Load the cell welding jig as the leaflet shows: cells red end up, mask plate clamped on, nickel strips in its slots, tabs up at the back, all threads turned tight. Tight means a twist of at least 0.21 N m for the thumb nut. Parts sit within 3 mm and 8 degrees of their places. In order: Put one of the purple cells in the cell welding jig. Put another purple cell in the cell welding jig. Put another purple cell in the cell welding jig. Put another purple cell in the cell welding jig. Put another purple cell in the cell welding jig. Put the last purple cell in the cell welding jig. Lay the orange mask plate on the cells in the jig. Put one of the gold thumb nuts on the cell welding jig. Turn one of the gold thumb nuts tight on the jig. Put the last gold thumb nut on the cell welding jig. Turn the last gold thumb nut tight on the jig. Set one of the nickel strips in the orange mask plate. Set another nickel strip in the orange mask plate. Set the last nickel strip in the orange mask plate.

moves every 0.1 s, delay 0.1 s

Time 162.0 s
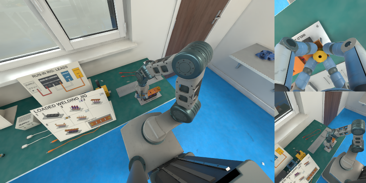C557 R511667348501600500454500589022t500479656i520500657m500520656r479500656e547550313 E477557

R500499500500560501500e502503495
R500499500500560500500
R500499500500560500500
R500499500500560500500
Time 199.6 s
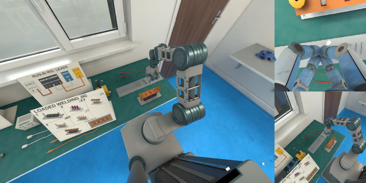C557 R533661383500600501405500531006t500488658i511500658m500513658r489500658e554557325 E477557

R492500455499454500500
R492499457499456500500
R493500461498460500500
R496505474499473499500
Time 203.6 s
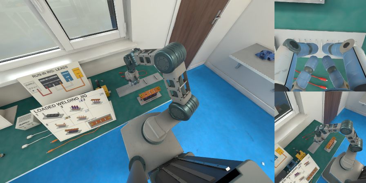C557 R487661378500600504407499538018t500481657i519500657m500518658r481500657e531561330 E477557

R451501519502528502500
R451500519502528502500
R451500520502528502500
R451500519502528502500
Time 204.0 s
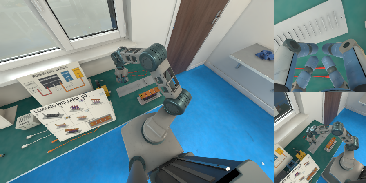C558 R466661386500600506431496572018t500481657i519500657m500518658r481500657e516568339 E477557

R451500519502528502500e464523516
R450501519502528502500e462523515
R451504519503528503500e459521515
R451507519503527503500e458523514
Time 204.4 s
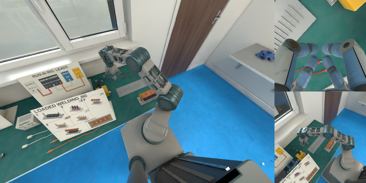C558 R445661394501600508466493594018t500481657i519500657m500518658r481500657e499577347 E477557

R452510519502527503500e458528514
R452512519502527503500
R453515519503527503500
R455515518503525503500
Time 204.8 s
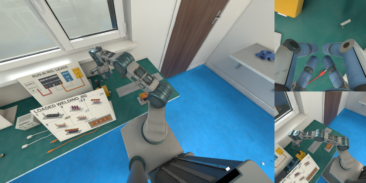C558 R424667403501600510506490599018t500481657i519500657m500518658r481500657e479590353 E477557

R463512515503521503500
R473508511502515502500
R486504506502508501500
hold
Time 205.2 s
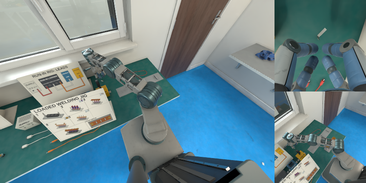C557 R413670407501599511529489595018t500481657i519500657m500518658r481500657e466598354 E477557

hold
hold
R499508499497499500500
R500517499494498500500
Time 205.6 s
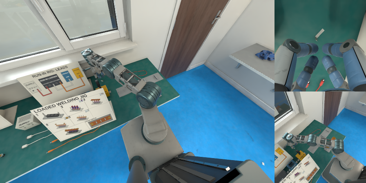C557 R412671407501599511529490595018t500481657i519500657m500518658r481500657e466599355 E477557

R500524500493498501500
R500525500492498501500
R500521499
R500516499497499500500
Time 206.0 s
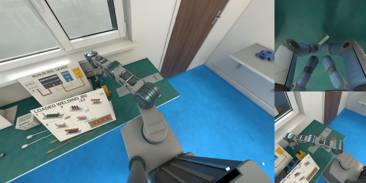C558 R412681407501600501527499596018t500481657i519500657m500518658r481500657e466607358 E477557

R500512500e500511502
R500511501
R500508500
hold
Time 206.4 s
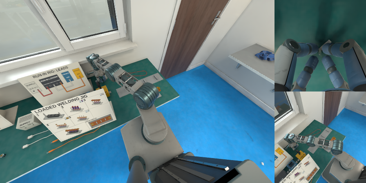C557 R412687406501600500526500597018t500481657i519500657m500518658r481500657e465612359 E477557

hold
Rt500505500i495500500m500495500r504500500
hold
Rt500505500i495500500m500495500r504500500
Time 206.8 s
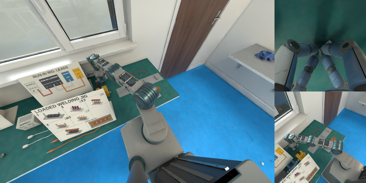C557 R412687407500600500526500597011t500485658i515500657m500515658r484500657e465612359 E477557

Rt500505500i495500500m500495500r504500500
Rt500505500i495500500m500495500r504500500
Rt500503500i495500500m500497500r504500501
Rt500500499i494500499m500500499r505500500
